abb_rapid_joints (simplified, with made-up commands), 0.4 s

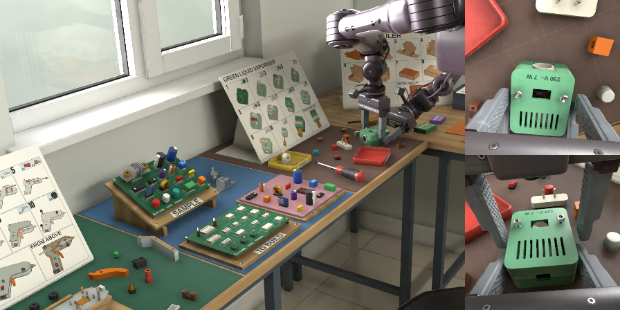R joints 61 46 -121 85 13 25 -125, 454 -67 758, 20 87 -45, 97 -23 -1, 72. L joints 76 -1 -105 67 -71 -7 56, 461 -50 783, 0 0 -100, 98 -22 0, 78. Torso joints 742. Base. Camera -827 1508 1478, 75 -56 -36, -62 -78 -6
T_ROB_R: MoveAbsJ [61.3,45.7,-120.7,84.7,12.8,25.2,-124.5], v10, fine, tool0;
T_ROB_R: g_MoveTo 71.6;
T_ROB_L: MoveAbsJ [76.0,-0.7,-105.5,67.1,-70.6,-7.1,55.9], v10, fine, tool0;
T_ROB_L: g_MoveTo 78.2;
Set_torso [741.9];
Set_base [0.0,0.0,0.0];

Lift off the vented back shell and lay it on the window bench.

T_ROB_R: MoveAbsJ [61.2,45.7,-120.7,84.7,12.8,25.3,-124.5], v10, fine, tool0;
T_ROB_L: MoveAbsJ [75.8,-0.8,-105.6,67.0,-70.5,-7.2,55.9], v10, fine, tool0;
T_ROB_L: g_MoveTo 55.6;
Set_base [-0.1,0.1,0.0];
